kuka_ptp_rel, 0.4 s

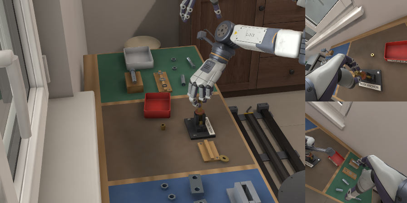R joints 105 38 -73 103 74 -97 62, 559 -132 293, 0 0 -100, 100 0 0, 96, tips 15 -12 123, 21 106 124, 4 106 125, -13 107 122, -28 104 102. L joints 109 22 -111 94 70 -84 106, 614 104 110, 0 0 -100, -84 -54 0, 16, tips 15 -32 124, 23 -63 125, 6 -62 125, -10 -40 66, -21 -39 60. Torso joints 579. Camera 910 1275 867, -10 -84 -53, -99 14 -3

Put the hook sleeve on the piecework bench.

L: PTP_REL {A1 -0.05, A2 -0.05, A3 -0.02, A4 -0.08, A5 -0.02, A6 0.03, A7 -0.01}
L: GRIP(4.9)
L: SET_thumb({thumb_x 0.0, thumb_y -6.1, thumb_z 0.2})
L: SET_index({index_x 0.0, index_y 5.9, index_z 0.1})
L: SET_middle({middle_x 0.0, middle_y 6.5, middle_z 0.3})
